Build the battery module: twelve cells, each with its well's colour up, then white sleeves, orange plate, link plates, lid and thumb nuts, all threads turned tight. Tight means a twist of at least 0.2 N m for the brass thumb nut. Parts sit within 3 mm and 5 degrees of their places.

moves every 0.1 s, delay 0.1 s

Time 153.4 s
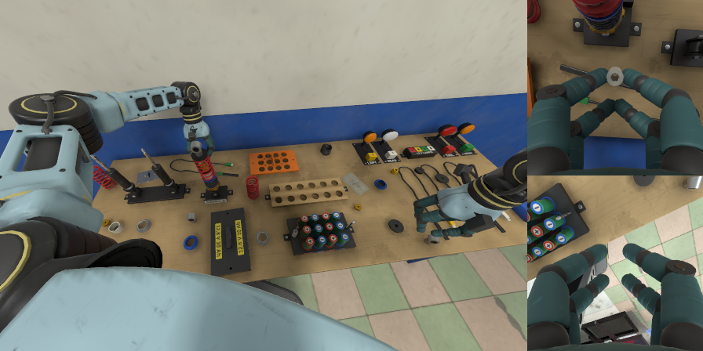C555 R598606288500600500595500467014t518485631i519515631m481515631r481486631e627555217 L442625363506595470402500482009t518513631i519487631m481494630r481505630e408554311

L500438498
L500448498
L500460498
L499475499
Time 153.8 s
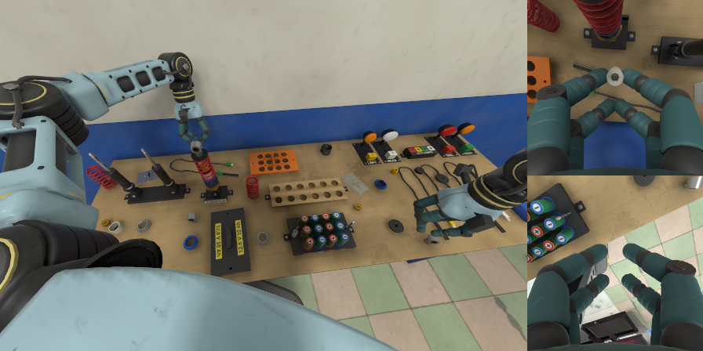C555 R598606288500600500595500467014t518485631i519515631m481515631r481486631e627555217 L442610363506595470402500482009t518513631i519487631m481494630r481505630e407550310

hold
hold
hold
hold
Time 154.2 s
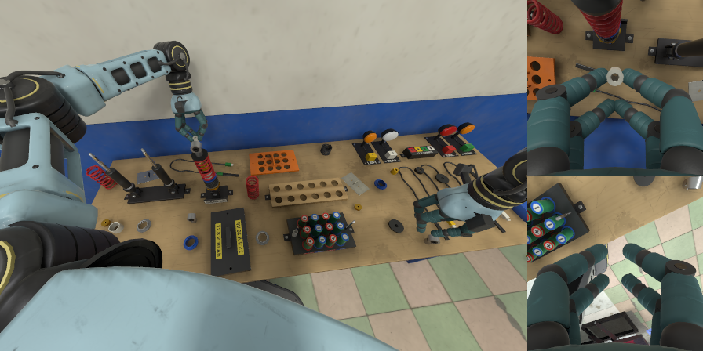C555 R598606288500600500595500467014t518485631i519515631m481515631r481486631e627555217 L442605363506595470402500482009t518513631i519487631m481494630r481505630e407548310

hold
B501497501
B505488503
B511475506
B517462509
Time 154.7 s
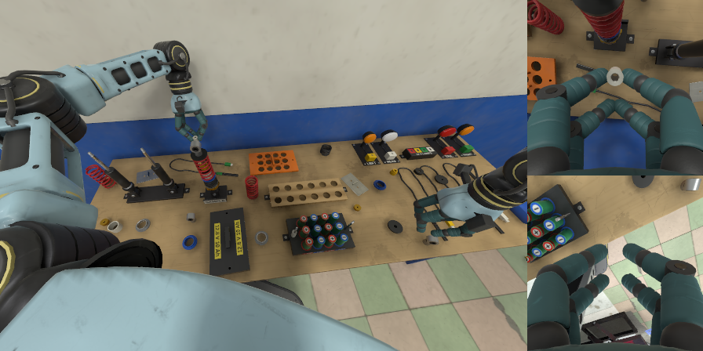C555 R599605288501600500595499467014t518485631i519515631m481515631r481486631e629555217 L443606363507595470402501482009t518513631i519487631m481494630r481505630e410548311

B521452512
B524445513
B526442514
B526443514
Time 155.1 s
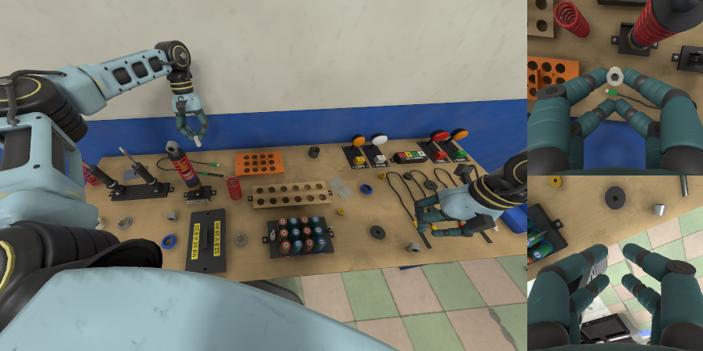C555 R598606288500600500595500467014t518485631i519515631m481515631r481486631e626555217 L442605363506595470402500482009t518513631i519487631m481494630r481505630e407548310

B524447513
B520454511
B516465509
L497500498 B510477506
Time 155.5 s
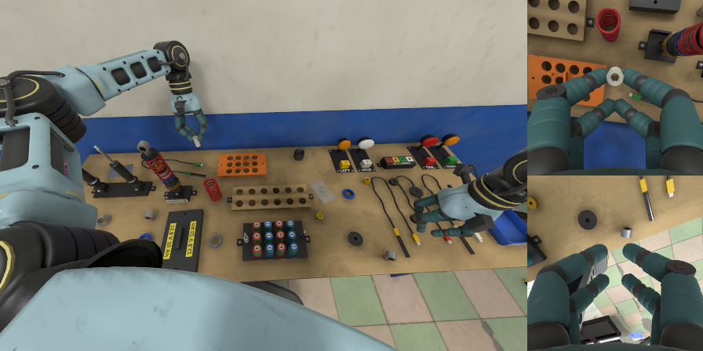C555 R597607288499600500595501467014t518485631i519515631m481515631r481486631e625554216 L442605363505595470402500482009t518513631i519487631m481494630r481505630e405548310

hold
hold
hold
hold
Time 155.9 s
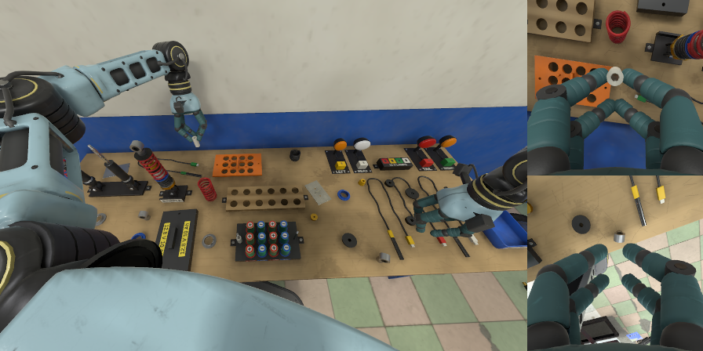C555 R598606288500600500595500468014t518485631i519515631m481515631r481486631e627554217 L442606363506595470402500482009t518513631i519487631m481494630r481505630e407548310

hold
hold
hold
hold
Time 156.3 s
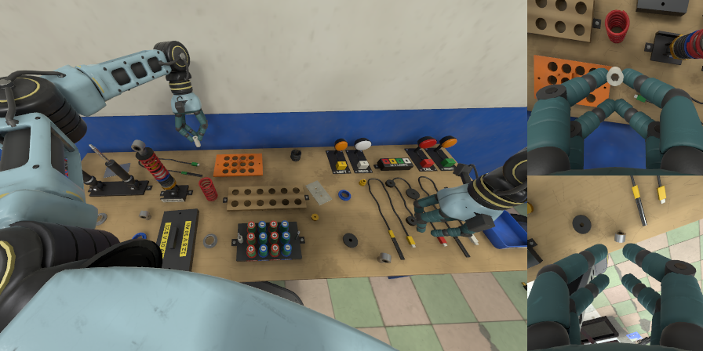C555 R598606288500600500595500467014t518485631i519515631m481515631r481486631e626555217 L442606363506595469402500482009t518513631i519487631m481494630r481505630e407548310

hold
hold
hold
hold
